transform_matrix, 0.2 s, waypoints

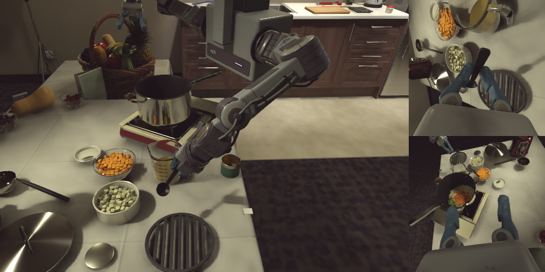R 341 -245 389, 41 70 -59, 89 -45 9, 72. L 459 310 163, 20 -58 -79, -52 61 -59, 12. Base. Camera 719 828 669, -45 -68 -57, -84 54 1
right matrix: 0.204 0.888 0.411 0.341 0.556 -0.451 0.698 -0.245 0.806 0.086 -0.586 0.389; gripper: 0.072
left matrix: -0.829 -0.522 0.204 0.459 -0.530 0.614 -0.585 0.310 0.180 -0.592 -0.785 0.163; gripper: 0.012
base: 0.000 0.000 0.000

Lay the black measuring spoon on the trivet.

right matrix: 0.204 0.888 0.411 0.341 0.556 -0.451 0.699 -0.245 0.806 0.086 -0.586 0.389
left matrix: -0.812 -0.529 0.247 0.474 -0.583 0.721 -0.374 0.339 0.020 -0.448 -0.894 0.134; gripper: 0.000
